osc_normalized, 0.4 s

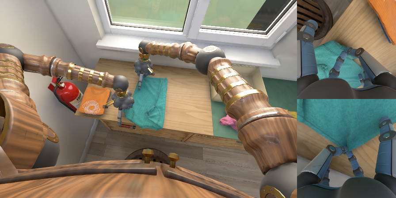R 741 161 870, 0 10 -99, 0 99 10, 0, tips 0 -9 178, 124 0 174, 0 10 181, -116 0 177. L 441 230 898, 0 9 -100, 1 100 9, 0, tips 0 9 181, 116 0 177, 0 -10 180, -116 0 177. Base. Camera 102 13 1710, 46 7 -88, 15 -99 0

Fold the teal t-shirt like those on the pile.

[0.000, -0.048, 0.070, 0.138, 0.000, 0.000, 1.00, 0.000, 0.000, 0.000, -0.018, 0.000, 0.008, 0.000, 0.000, 0.000, 0.000, 0.000, 0.000, 0.001, -0.157, 0.182, 0.108, -0.005, 0.003, 1.00, 0.000, 0.000, 0.000, 0.000, 0.000, 0.000, 0.000, 0.000, 0.000, 0.000, 0.000, 0.000, 0.000, 0.000, 0.000]
